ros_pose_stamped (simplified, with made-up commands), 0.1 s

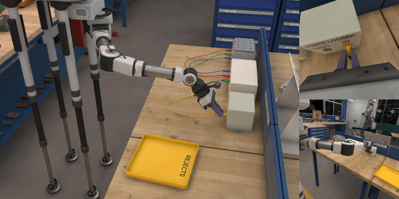R 896 -343 60, 66 -2 -75, -4 -100 0, 12. Base. Camera 846 -1645 971, -17 82 -55, 98 20 -1
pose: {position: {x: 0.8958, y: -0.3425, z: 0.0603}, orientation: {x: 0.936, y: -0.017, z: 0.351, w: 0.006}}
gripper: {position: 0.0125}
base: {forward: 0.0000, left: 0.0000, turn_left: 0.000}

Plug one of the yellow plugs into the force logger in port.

pose: {position: {x: 0.9080, y: -0.3436, z: 0.0611}, orientation: {x: 0.932, y: -0.017, z: 0.362, w: 0.009}}
gripper: {position: 0.0000}
